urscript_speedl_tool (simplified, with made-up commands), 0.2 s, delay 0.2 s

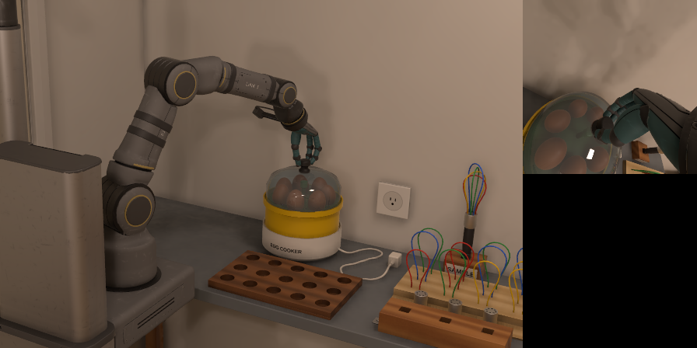R 122 629 1894, 1 100 0, 71 0 70, 23, tips 13 20 105, 17 55 106, 3 56 105. Base. Camera 1701, 1 33 94, 100 -3 0

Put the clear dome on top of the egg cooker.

speedl(in_tool([0.000, 0.000, 0.000, 0.00, 0.00, 0.00]), a=5)
rq_move(131)
set_thumb([-0.001, -0.042, 0.000])
set_index([0.003, 0.047, 0.000])
set_middle([0.000, 0.044, 0.000])
set_base([0.000, 0.000, 0.00])
